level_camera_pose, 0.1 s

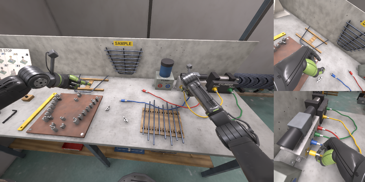R 345 502 536, -17 84 52, 96 25 -8, 0, tips 15 36 124, 16 58 125, 7 44 65, -10 42 59, -22 41 53. L -278 353 438, 73 61 32, 60 -34 -72, 14, tips 15 -26 125, 15 -67 125, 7 -43 74, -10 -40 66, -21 -39 60. Base. Camera 552, 0 69 73, 100 0 0
R586626384483584552596525492000t500500500i500500500m500500500r500500500l500500500 L430588360573561532560466428014t500500500i500500500m500500500r500500500l500500500 B500500500

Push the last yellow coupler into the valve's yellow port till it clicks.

R586626385483584552596525492000t501512496i502488496m500501499r500500499l500501498 Ll499500499
